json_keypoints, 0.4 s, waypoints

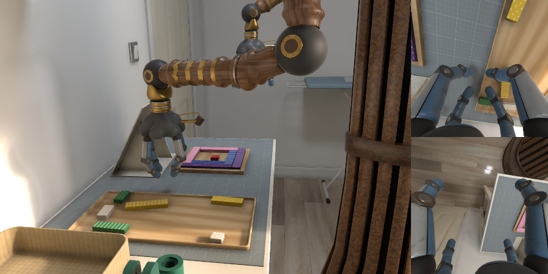R 635 -238 248, 0 0 -100, 0 100 0, 195, tips 0 -110 179, 109 0 179, 0 109 179, -109 0 179. L 397 419 83, -1 -1 -100, -100 -7 1, 46, tips 0 33 179, 33 0 179, 0 -33 179, -33 0 179. Base. Camera -465 1013 490, 72 -63 -29, -67 -74 -4
{"right": {"points": [634.9, -238.4, 367.8, 634.6, -346.0, 247.7, 634.7, -130.6, 247.9], "thumb": [0.0, -109.6, 178.9], "index": [109.4, 0.0, 179.0], "middle": [0.0, 109.4, 179.0], "ring": [-109.4, 0.0, 179.0]}, "left": {"points": [398.2, 419.7, 203.1, 364.5, 416.6, 83.3, 430.4, 421.3, 82.8], "thumb": [0.0, 32.8, 178.7], "index": [33.2, -0.1, 179.1], "middle": [-0.2, -32.8, 178.9], "ring": [-32.9, -0.3, 179.2]}, "base": [0.0, 0.0, 0.000]}

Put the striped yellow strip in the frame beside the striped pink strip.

{"right": {"points": [634.7, -238.0, 367.8, 634.5, -345.7, 247.8, 634.6, -130.3, 247.8]}, "left": {"points": [367.9, 512.4, 188.6, 335.1, 506.9, 68.6, 400.5, 517.4, 68.6], "thumb": [0.0, 32.5, 178.7], "index": [32.8, -0.1, 179.3], "middle": [-0.4, -33.2, 179.2], "ring": [-32.7, -0.4, 179.2]}, "base": [0.0, -0.1, 0.000]}
